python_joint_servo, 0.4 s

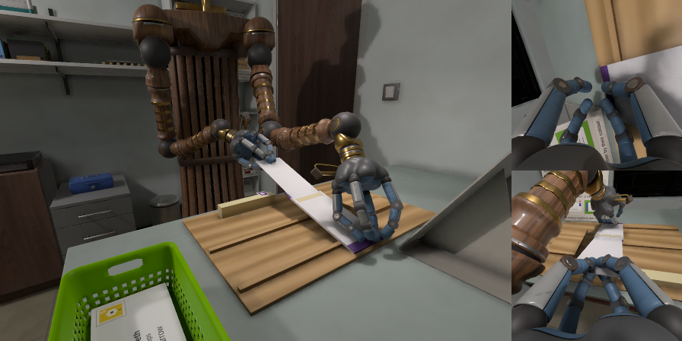R joints -3 -20 -30 130 -16 -43 145, 552 76 134, 85 39 -35, 2 -70 -72, 2, tips 0 -11 178, 10 0 179, 0 11 178, -11 1 179. L joints -17 35 23 71 2 -67 29, 944 145 45, 61 -19 -77, -68 -63 -38, 32, tips 0 26 179, 26 0 179, 0 -26 179, -25 0 178. Torso joints 392. Base. Camera 1309 -275 330, -90 35 -26, 37 93 -2
right.servo_j([-0.060, -0.345, -0.527, 2.262, -0.279, -0.743, 2.535])
right.gripper.move(0.002)
right.move_thumb(0.000, -0.011, 0.178)
right.move_index(0.010, 0.000, 0.179)
right.move_middle(0.000, 0.011, 0.178)
right.move_ring(-0.011, 0.001, 0.179)
left.servo_j([-0.303, 0.613, 0.407, 1.244, 0.035, -1.172, 0.509])
left.gripper.move(0.032)
left.move_thumb(0.000, 0.026, 0.179)
left.move_index(0.026, 0.000, 0.179)
left.move_middle(0.000, -0.026, 0.179)
left.move_ring(-0.025, 0.000, 0.178)
torso.move(0.392)
base.move(0.000, 0.000, 0.000)

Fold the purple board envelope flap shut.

right.servo_j([-0.051, -0.322, -0.521, 2.213, -0.267, -0.695, 2.542])
right.gripper.move(0.000)
right.move_thumb(0.000, 0.008, 0.166)
right.move_index(-0.017, 0.001, 0.160)
right.move_middle(-0.001, -0.016, 0.159)
right.move_ring(0.019, -0.002, 0.158)
left.servo_j([-0.304, 0.610, 0.409, 1.241, 0.039, -1.168, 0.510])
left.gripper.move(0.036)
left.move_thumb(0.000, 0.029, 0.180)
left.move_ring(-0.031, 0.005, 0.180)
